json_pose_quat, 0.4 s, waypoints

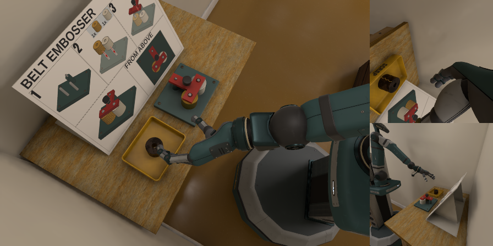R 575 104 164, 72 -39 -58, 48 88 0, 90, tips 15 -6 124, 21 99 126, 4 99 126. Camera 541 273 718, 5 -34 -94, -97 -24 3
{"arm": {"position": [0.575, 0.104, 0.164], "rotation": [0.446, 0.220, 0.860, -0.113], "gripper": 0.090, "thumb": [0.015, -0.006, 0.124], "index": [0.021, 0.099, 0.126], "middle": [0.004, 0.099, 0.126]}}

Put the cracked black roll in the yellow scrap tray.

{"arm": {"position": [0.569, 0.103, 0.168], "rotation": [0.443, 0.225, 0.860, -0.117], "gripper": 0.091, "index": [0.022, 0.099, 0.125], "middle": [0.004, 0.099, 0.125]}}
